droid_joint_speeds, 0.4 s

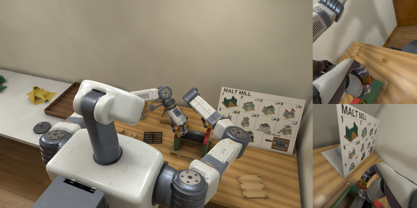R joints 74 19 -80 69 41 -107 117, 657 -186 875, 0 0 -100, 29 -96 0, 25, tips 15 26 124, 24 66 125, 6 66 125, -10 43 56, -22 42 51. L joints 75 14 -83 67 110 -71 -68, 553 -39 874, 0 0 -100, 39 92 0, 25, tips 15 -27 124, 24 -67 126, 6 -67 125, -10 -43 56, -22 -42 51. Torso joints 671. Base. Camera -289 -301 1780, 71 31 -63, 38 -92 -3

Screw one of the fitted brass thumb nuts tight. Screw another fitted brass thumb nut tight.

[0.04, 0.51, -0.17, 0.66, -0.04, 0.86, -1.05, 0.67, 0.000, 0.000, 0.000, 0.000, 0.002, 0.000, 0.003, 0.001, 0.000, 0.000, -0.009, 0.016, 0.002, -0.007, 0.016, 0.16, 0.36, -0.37, 0.82, -0.92, 0.93, 2.24, 0.70, 0.000, 0.002, 0.000, 0.000, -0.003, 0.000, 0.001, -0.003, 0.000, 0.001, 0.004, 0.013, 0.000, 0.005, 0.012, -0.002, 0.000, 0.000, 0.000]
